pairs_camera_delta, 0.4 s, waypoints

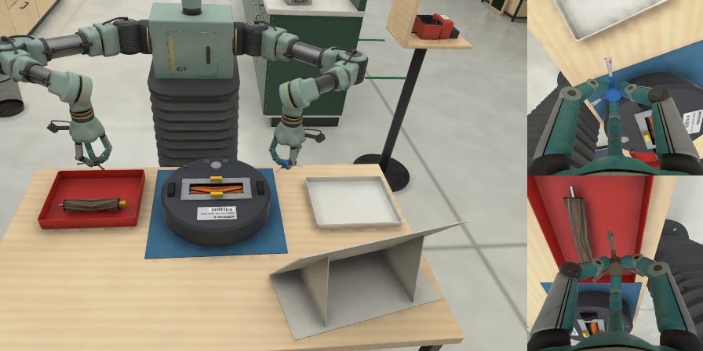R -506 -48 1217, -6 75 65, 41 -58 71, 19, tips 0 -17 146, 16 8 146, -14 10 146. L 71 -40 1260, -6 76 65, 26 64 -73, 19, tips 0 14 145, 16 -10 146, -16 -11 145. Base. Camera 1720, 6 -76 -65

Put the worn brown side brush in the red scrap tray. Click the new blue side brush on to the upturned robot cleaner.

R: position x=-54 y=+58 z=+39 rotation rx=+0.0 ry=-0.2 rz=+0.3 grip=-4 thumb thumb_x=+1 thumb_y=+27 thumb_z=-17 index index_x=-33 index_y=-18 index_z=-26 middle middle_x=+28 middle_y=-21 middle_z=-23 | L: position x=-113 y=-9 z=-1 rotation rx=+0.1 ry=-0.2 rz=+0.3 grip=-15 thumb thumb_x=+0 thumb_y=-23 thumb_z=-14 index index_x=-31 index_y=+19 index_z=-24 middle middle_x=+33 middle_y=+16 middle_z=-23 | base forward=+0 left=+0 turn_left=+0.0
